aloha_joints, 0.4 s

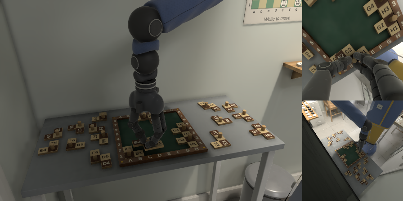R joints 104 23 -112 119 -69 3 -26, 623 -23 62, 1 1 -100, -87 -49 -1, 2, tips 0 -13 177, 15 11 178, -15 12 178. Torso joints 628. Camera 96 300 514, 75 -49 -45, -56 -83 -2
[1.820, 0.406, -1.960, 2.071, -1.200, 0.054, -0.453, 0.01, 0.000, -0.013, 0.177, 0.015, 0.011, 0.178, -0.015, 0.012, 0.178, 0.628]

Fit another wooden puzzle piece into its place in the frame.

[1.809, 0.401, -1.968, 2.066, -1.200, 0.044, -0.450, 0.00, 0.000, -0.010, 0.176, 0.015, 0.010, 0.177, -0.015, 0.011, 0.178, 0.628]
